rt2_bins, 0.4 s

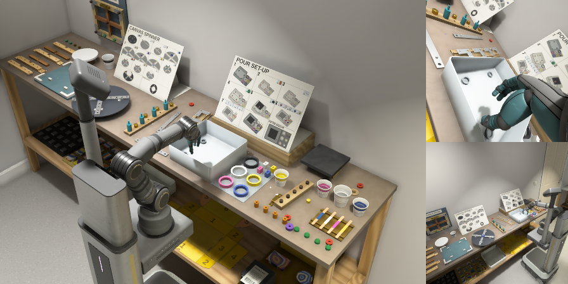R 347 51 971, 0 1 -100, 92 39 0, 41, tips 13 13 104, 20 66 105, 5 66 105. Base. Camera -819 -1079 2248, 60 52 -61, 66 -75 -1

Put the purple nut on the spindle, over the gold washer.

0 125 49 123 129 128 112 125 128 128 128 128 128 128 128 128 128 128 128 128
